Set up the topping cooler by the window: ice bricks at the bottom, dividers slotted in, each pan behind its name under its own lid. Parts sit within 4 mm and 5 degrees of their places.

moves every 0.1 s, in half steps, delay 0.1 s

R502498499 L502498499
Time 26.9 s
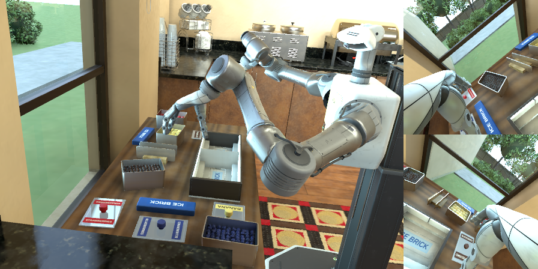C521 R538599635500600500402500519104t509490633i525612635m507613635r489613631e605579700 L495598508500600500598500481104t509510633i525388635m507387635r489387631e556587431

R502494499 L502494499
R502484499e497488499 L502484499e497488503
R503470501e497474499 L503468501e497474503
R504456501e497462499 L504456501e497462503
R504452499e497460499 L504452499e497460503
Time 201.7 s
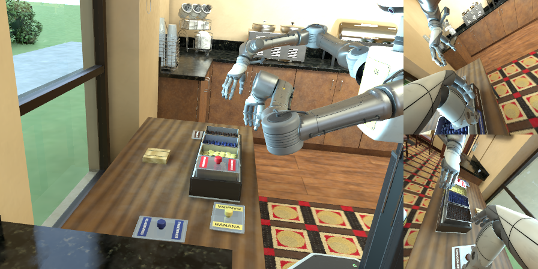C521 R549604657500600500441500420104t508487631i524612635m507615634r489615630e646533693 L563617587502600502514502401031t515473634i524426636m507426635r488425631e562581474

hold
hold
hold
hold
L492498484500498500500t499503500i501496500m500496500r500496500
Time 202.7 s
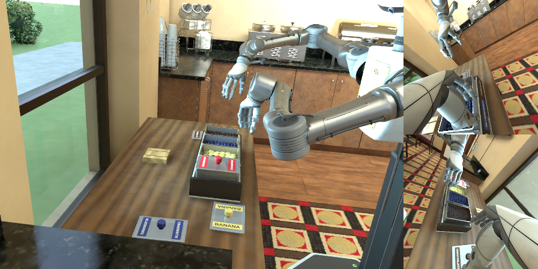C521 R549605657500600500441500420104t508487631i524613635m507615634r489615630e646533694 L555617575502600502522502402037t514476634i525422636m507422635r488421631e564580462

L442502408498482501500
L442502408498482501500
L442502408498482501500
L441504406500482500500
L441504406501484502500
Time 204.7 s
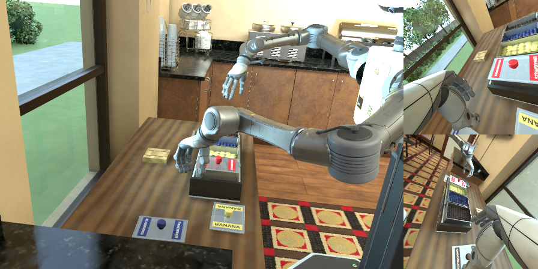C521 R549604657500600500441500420104t508487631i524613635m507615634r489615630e646534694 L501627492501600501569500428037t514476634i525422636m507422635r488421631e586570418

L446536413499482503500
L446536415499484503500
L449534418498484501500
L452530425498486501500
L465522444499490503500e482506521
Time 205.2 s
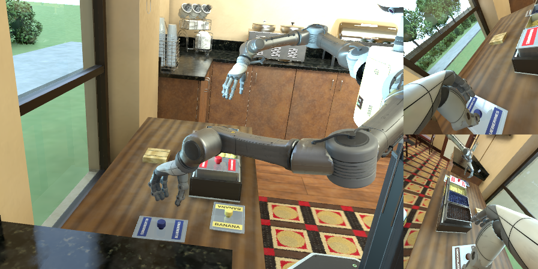C521 R549604657500600500441500420104t508487631i524613635m507615634r489615630e646534694 L485637469501600501580500439037t514476634i525422636m507422635r488421631e585573420

L478514465499492503500
L490506482
hold
L502496499498500501500
hold
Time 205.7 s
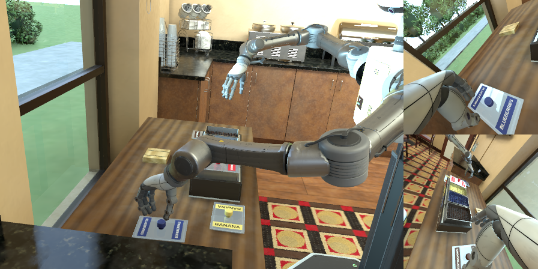C521 R549604657500600500441500420104t508487631i524613635m507615634r489615630e646534694 L479641460500600501583500444037t514476634i525422636m507422635r488421631e583574422

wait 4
L503498501
hold
L503498501
L503498501
hold
L503500501
L503508509
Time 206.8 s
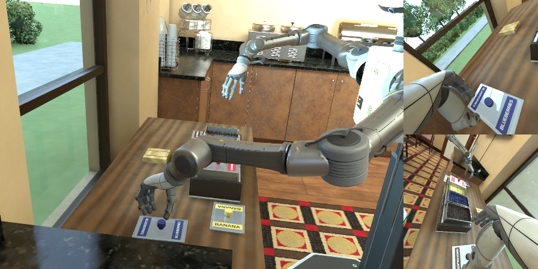C521 R549604657500600500441500420104t508487631i524613635m507615634r489615630e646534694 L479641460500600500583500444037t514476634i525422636m507422635r488421631e583574422

L504518520
L506532530
L506542536t500498500i500502500m500502500r500502500
L505544528t501495500i500505500m500505500r500505500
L504538513t501495500i500505500r500505500
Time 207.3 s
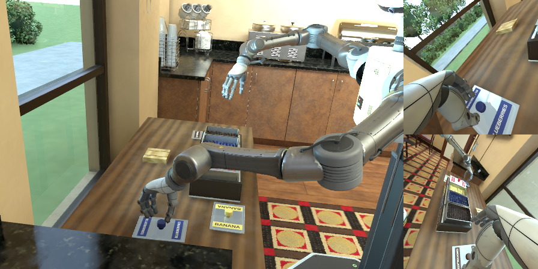C521 R549604657500600500441500420104t508487631i524613635m507615634r489615630e646534694 L480648466500600500583500444037t514476634i525423636m507423635r488422631e582578425

L503530503501498502500t501496500i500506500m500505500r500505500
L504524501t501496500i500506500m500505500r500505500
Li500506500m500505500r500505500
L502502499t501496500i500506500m500505500r500505500
Lt500501500i500501500m500505500r500505500
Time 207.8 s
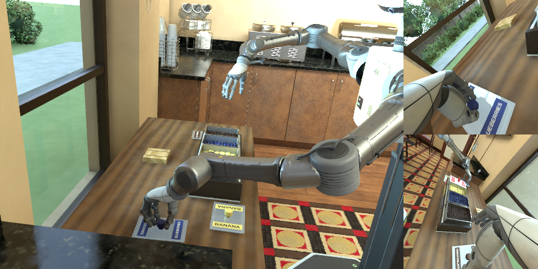C521 R549604657500600500441500420104t508487631i524613635m507615634r489615630e646534694 L480656468500600500583500445021t515469634i525432636m507431635r488431631e582583428

Lt500499500i500502500m500501500r500506500
Lt501492498i500505498m499501499r500506500
Lt502485496i499508497m499502498
Lt501486497
Lt501487497i499508498m500504499
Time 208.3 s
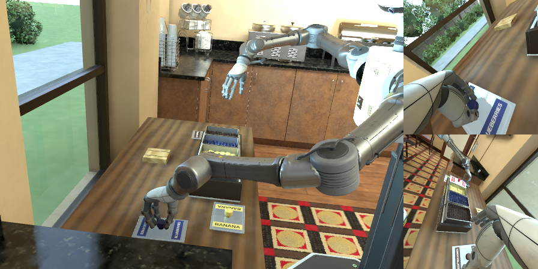C521 R549604657500600500441500420104t508487631i524613635m507615634r489615630e646534694 L480656468500600500583500445019t515469634i525434635m506433635r488439632e582583428

Lt501488497
Lt501488497
Lt501487496i498509497
Lt501487496m500504498
L502496499t501486496
L503478501t501486496i499509497
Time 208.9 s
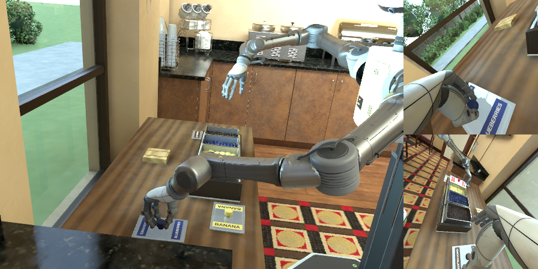C521 R549604657500600500441500420104t508487631i524613635m507615634r489615630e646534694 L480656468500600500583500445018t516468634i525434636m506433635r488439631e582583428

L505458509t501486496
L516440530t501485496i499510497
L526428552t501484495m500505498
L530422566500502500500t501483495i498511496e495468491
L534424575t501484495
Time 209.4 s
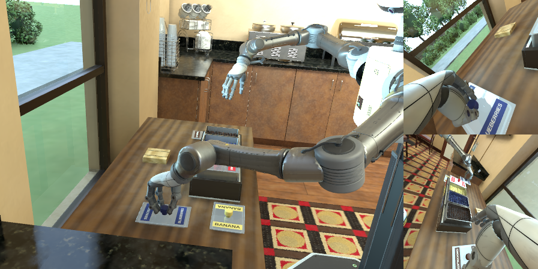C521 R549604657500600500441500420104t508487631i524613635m507615634r489615630e646534694 L483644474499600500583501445018t516468634i525434636m506433635r488439631e583579424

L532426578t501484495
L535430579t501484495
L536434581501502497500t501484495
L537444587t501484495
L539454592500502500500t501484495
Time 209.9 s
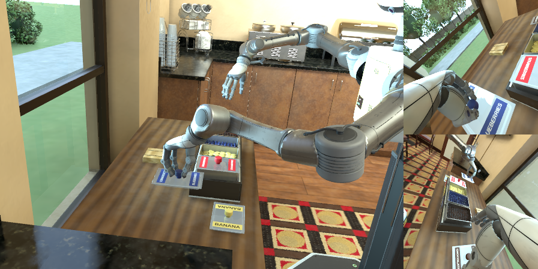C521 R549605657500600500441500420104t508487631i524613635m507615634r489615630e646533694 L492625496500600500583500444018t516467634i525434635m506433635r488439631e581572424

L542466595t500484495
L540474588500502500500t500484495
L533482573t500484495e476500535
L523490549502502499500t500484495
L516494528t500484495
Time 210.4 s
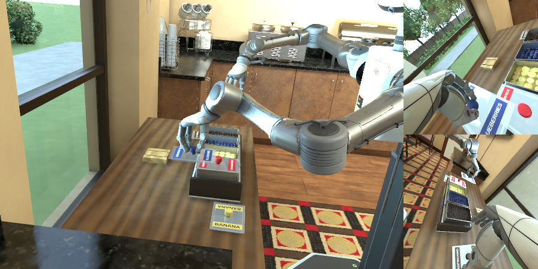C521 R549605657500600500441500420104t508487631i524613635m507615634r489615630e646533694 L502616520499600499582500443018t516467634i525434635m506433635r488439631e574573433

L515498527t500484495
L519498538t500484495
L527498563500502500500t500484495
L536498583t500484495
L542498595500502500500t500484495
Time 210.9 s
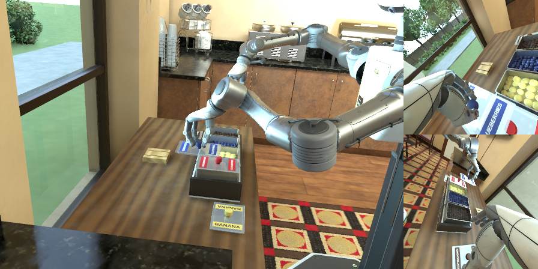C521 R549604657500600500441500420104t508487631i524613635m507615634r489615630e646533694 L507616532500600500582500442018t516467634i525434635m506433635r488439631e571575440

L546500599t500484495
L546502599t500484495
L544506599500502500500t500484495e479514581
L544512599t500484495e482514584
L543516597503502501500t500484495e489520586
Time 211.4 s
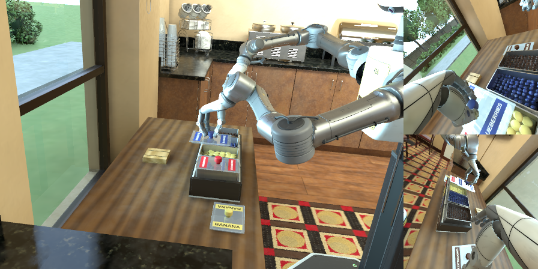C521 R549605657500600500441500420104t508487631i524613635m507615634r489615630e646533694 L518617560500600500581500441018t516467634i525434635m506433635r488439631e565580460

L542516594503502501500t500484495e494520584
L539516584t500484495e497516579
L529510562t500484495
L522506539t500484495
L513502519500502500500t500484495
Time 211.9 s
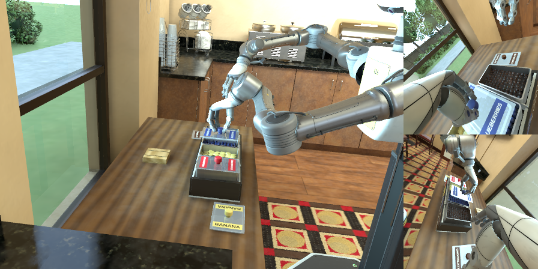C521 R549605657500600500441500420104t508487631i524613635m507615634r489615630e646534694 L528622584500600500580500440018t516467634i525434635m506433635r488439631e563584481

Lt499484495
Lt499484495
L501498497t499484495
Lt499484495
Lt499484495
Lt499484495
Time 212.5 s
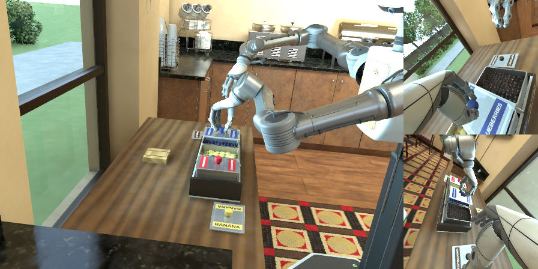C521 R549605657500600500441500420104t508487631i524613635m507615634r489615630e646534694 L530622587500600500580500440018t516467634i525434635m506433635r488439631e563584483

Lt499484495
L501498496t499484495
Lt499484495
Lt499484495
L503498497t499484495
Lt499484495
Lt499484495
L501502497499498503500t499484495
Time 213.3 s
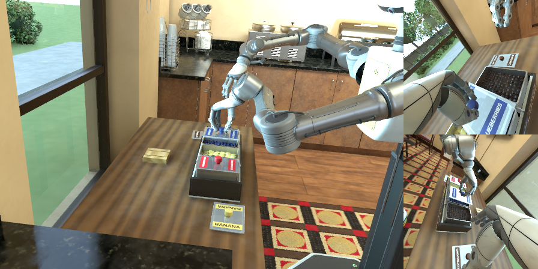C521 R549605657500600500441500420104t508487631i524613635m507615634r489615630e646534694 L530622586500600500580500440018t516467634i525434635m506433635r488439631e563585483

L503512497496498508500t499484495
L503518497494500508500t499484495
L503516497496500506500t499484495
L501514497t499484495
L501512497t499484495
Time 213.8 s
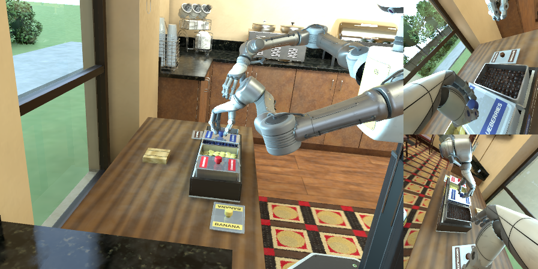C521 R549605657500600500441500420104t508487631i524613635m507615634r489615630e646534694 L530627586495600496580502440018t516467634i525434635m506433635r488439631e564586484

L504508499t499484495
L506502500t498484495
L507498502t498484495
L507498502t498484495
L504500499502500499500t498484495
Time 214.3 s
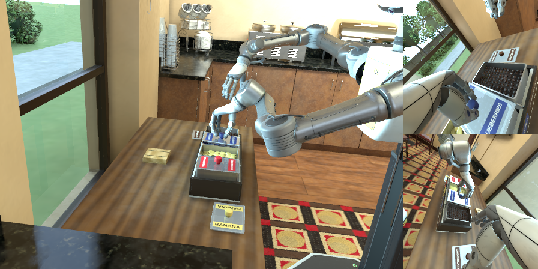C521 R549605657500600500441500420104t508487631i524613635m507615634r489615630e646534694 L530628586495600496580502440018t516467634i525434635m506433635r488439631e564588484

L503504497503500497500t498484495
L501506496507500496500t498484495
L501506496507500496500t498484495
L501502496505498496500t498484495
L501500497501496497500t498484495
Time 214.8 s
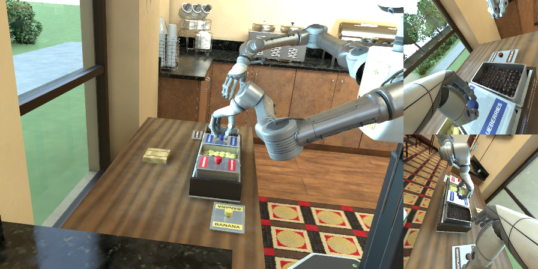C521 R549604657500600500441500420104t508487631i524613635m507615634r489615630e646534694 L530630586498600500580502440018t516467634i525434635m506433635r488439631e565590483

L500498500500496500500t498484495
Lt498484495
L499498498t498484495
Lt498484495
Lt498484495
Lt498484495
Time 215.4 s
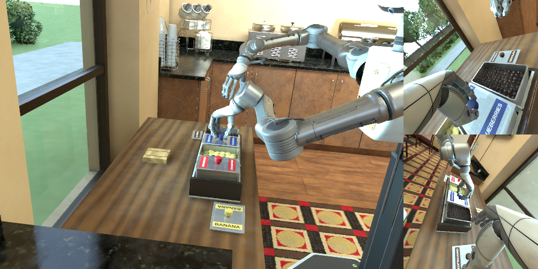C521 R549605657500600500441500420104t508487631i524613635m507615634r489615630e646534694 L530630587499600501582501442018t516468634i525434635m506433635r488439631e566590483

Lt498484495
Lt498484495
Lt498484495
Lt499492498i499506498m500502499
Lt500501500i500501500m500501500
L501496497i500499500m500499500r500499500
hold
L502488499t500500499i500499500m500499500r500498500
L504472499t500501500i500499500m500498500r500498500
L501456485502504499500t500502500i500497500m500497500r500497500
L499448460502514499500t499506500i500492500m500493500r500492500e487464456
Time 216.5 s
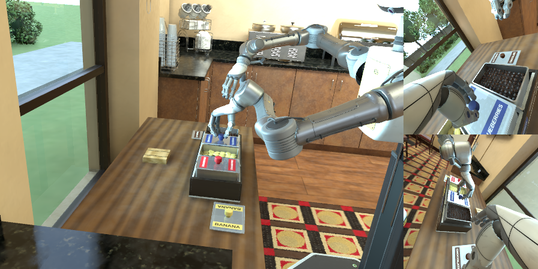C521 R549605657500600500441500420104t508487631i524613635m507615634r489615630e646534694 L530627587499600501582502442022t515470634i525432636m506431635r488437631e565589483

L497460434500524500500t499506500i500491500m500492500r500489500
L496480413500532500500r500489500
L497496404499538498500r500492500
L497500402499538498500
L495500403499538498500
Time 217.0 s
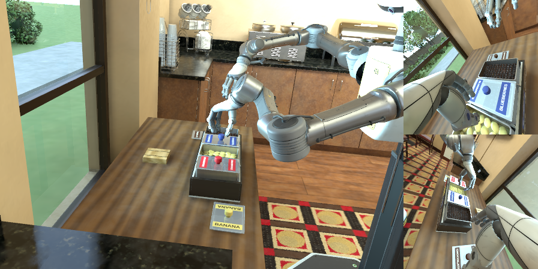C521 R549604657500600500441500419104t508487631i524613635m507615634r489615630e646533694 L529620569499600501565502424038t514476634i525422636m506422635r488424631e565581462

L494500401499538498500
L496500400499538498500
L496500400499538498500
L494498401499538498500
L494498401500538500500
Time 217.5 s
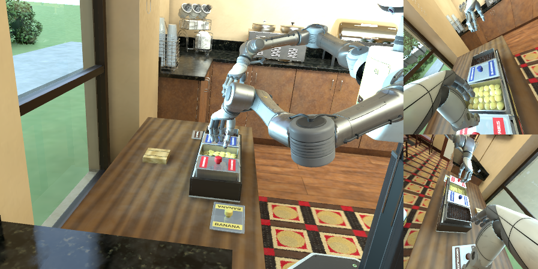C521 R549604657500600500441500420104t508487631i524613635m507615634r489615630e646533694 L528620545499600501538501407038t514477634i525422636m506422635r488422631e571571437

L495500403500538500500
L497500402499536498500
L494500401499536498500
L495504403499538498500
L496510413499534498500e513492483
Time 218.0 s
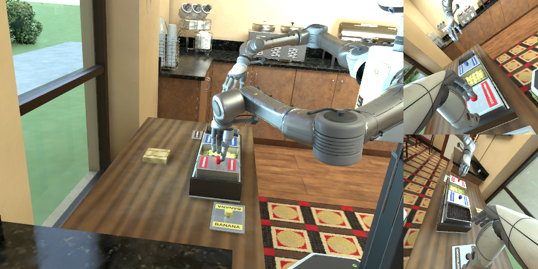C521 R549604657500600500441500420104t508487631i524613635m507615634r489615630e646533694 L526620516499600501500501400038t514477634i525422636m506422635r488422631e579563423

L497514429499526498500
L499514452497518499500
L501510472497512499500
L500514475498510501500
L499526465500514500500
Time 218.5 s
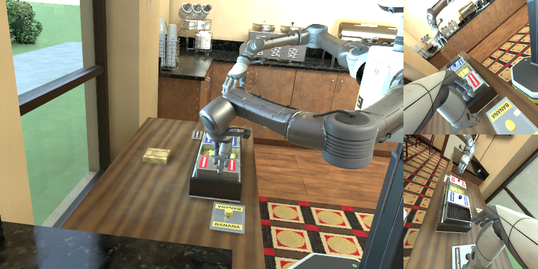C521 R549604657500600500441500420104t508487631i524613635m507615634r489615630e646533694 L525623499500600501478501403038t514477634i525422636m506422635r488422631e582562420

L498546456499516498500
L499566454500516500500
L500568462498514501500
L502550474498510501500
L502528487
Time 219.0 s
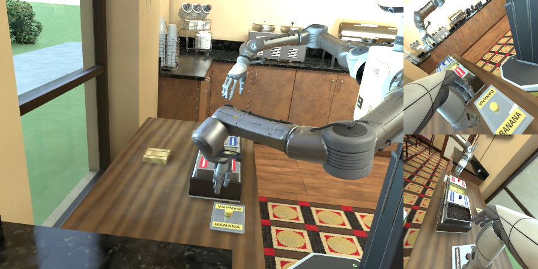C521 R549604657500600500441500420104t508487631i524613635m507615634r489615630e646534694 L524637489500600501464501407038t514477634i525422636m506422635r488422631e583569420

L502510493500502500500
hold
L502498499
hold
hold
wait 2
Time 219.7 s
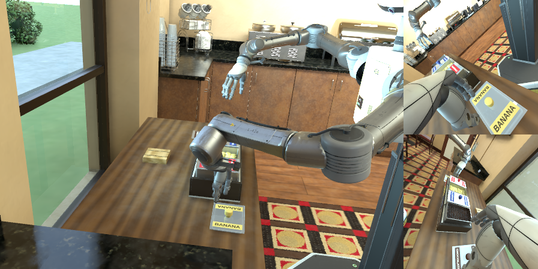C521 R549604657500600500441500420104t508487631i524613635m507615634r489615630e646533694 L524641487500600501462501408038t514477634i525422636m506422635r488422631e583571421

hold
L503500501
hold
L502498499
hold
L504500499
L513508500
L522518501e503502497
L532530502499500503500
